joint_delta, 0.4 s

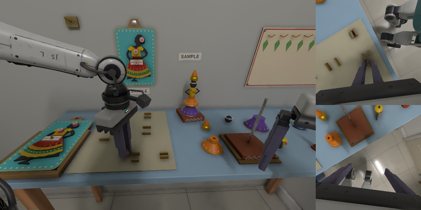R joints 118 26 -92 90 -64 100 -114, 440 -95 95, 0 0 -100, 0 -100 0, 128. L joints -3 131 11 127 -51 71 -36, 323 314 24, 0 0 -100, -95 -31 0, 20. Torso joints 118. Base. Head 36 26. Camera 145 54 334, 73 53 -44, 59 -81 0

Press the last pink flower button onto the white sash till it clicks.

R500499500500500500500500 L585485500447544613451480 B500500500
